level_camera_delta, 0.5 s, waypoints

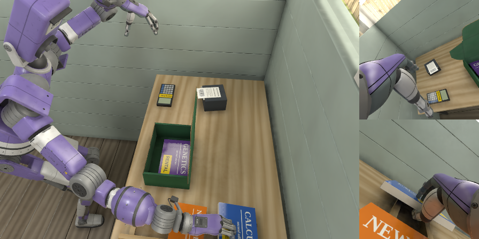R 139 930 338, 60 80 -5, 80 -60 -7, 31, tips 15 26 123, 21 71 124, 4 72 124, -12 71 122. L -164 565 999, 0 100 0, -99 0 -13, 96, tips 15 12 123, 21 -106 124, 4 -106 125, -13 -107 122. Base. Camera 984, -1 74 68, 100 1 0

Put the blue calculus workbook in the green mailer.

R509465499499500495472t501517497i499486498m500493500r500494500 L500500500
